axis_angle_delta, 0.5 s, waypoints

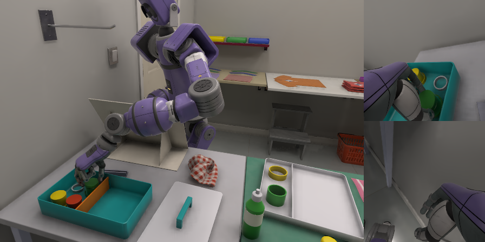R 141 -178 684, -37 15 -91, 84 -36 -40, 30, tips 15 24 124, 21 69 126, 4 69 125, -12 70 122. L 487 331 876, 0 -1 -100, -100 0 0, 24, tips 14 -20 124, 14 -73 125, 7 -45 63, -10 -43 55. Base. Camera 536 1051 1388, -44 -81 -40, -88 47 2

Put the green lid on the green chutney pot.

right thumb: 0.0 0.0 0.0; index: 0.0 0.0 0.0; middle: 0.0 -0.1 0.0; ring: 0.0 0.0 0.0
left position: 0.0 0.0 -0.4; rotation: 0.59 -0.27 -0.76 0.1; gripper: 1.0; thumb: 0.1 -1.0 -0.2; index: 0.2 1.0 -0.2; middle: 0.0 0.0 0.0; ring: 0.0 0.0 0.0
base: 0.0 0.0 0.0
